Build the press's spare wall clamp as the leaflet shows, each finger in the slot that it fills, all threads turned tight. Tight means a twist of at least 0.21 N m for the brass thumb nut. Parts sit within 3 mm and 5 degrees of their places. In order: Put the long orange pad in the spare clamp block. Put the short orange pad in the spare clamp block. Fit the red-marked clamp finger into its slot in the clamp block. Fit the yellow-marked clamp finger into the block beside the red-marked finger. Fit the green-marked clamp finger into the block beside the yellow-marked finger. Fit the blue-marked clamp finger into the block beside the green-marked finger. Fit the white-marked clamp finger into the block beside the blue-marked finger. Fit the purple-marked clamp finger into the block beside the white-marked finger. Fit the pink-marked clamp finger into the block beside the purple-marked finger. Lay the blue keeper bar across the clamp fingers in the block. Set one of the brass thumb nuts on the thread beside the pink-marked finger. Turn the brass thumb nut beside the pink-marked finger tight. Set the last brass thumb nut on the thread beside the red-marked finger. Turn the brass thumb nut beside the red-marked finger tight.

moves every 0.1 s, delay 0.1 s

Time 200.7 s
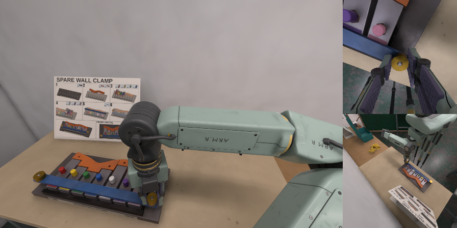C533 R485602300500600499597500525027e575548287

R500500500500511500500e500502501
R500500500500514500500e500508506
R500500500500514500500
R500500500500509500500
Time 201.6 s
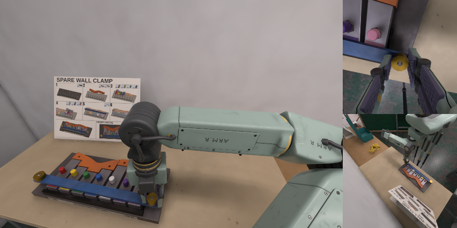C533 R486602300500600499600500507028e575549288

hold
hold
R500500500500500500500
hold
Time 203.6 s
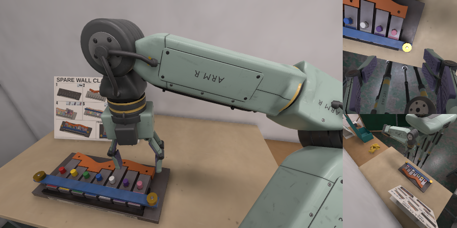C533 R480570303500600500600500506080e565535288

hold
hold
hold
hold
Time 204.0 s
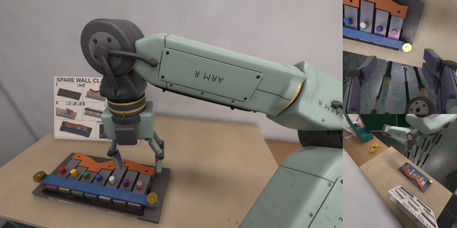C533 R480570303500600500600500506080e565535288

done
